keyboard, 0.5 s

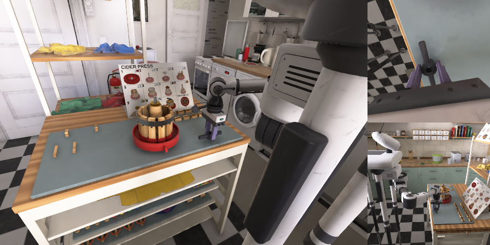R 144 430 663, 0 100 0, -44 0 90, 36. Base. Camera 477, 3 49 87, 100 -5 0

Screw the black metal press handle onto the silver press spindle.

> a80 r80 q38 x36
